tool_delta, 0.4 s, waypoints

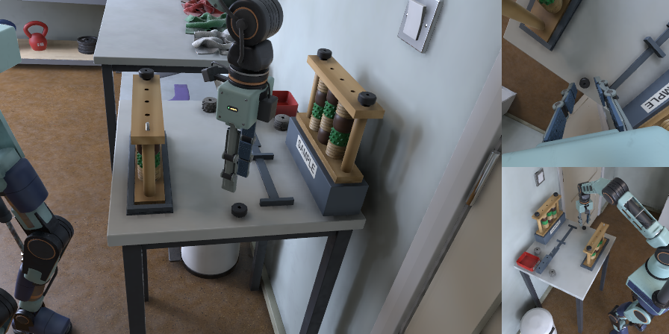R 24 452 633, -1 100 0, 42 0 91, 44. Camera 541, 6 57 82, 99 -11 0

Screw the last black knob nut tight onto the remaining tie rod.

R482493530500499479500
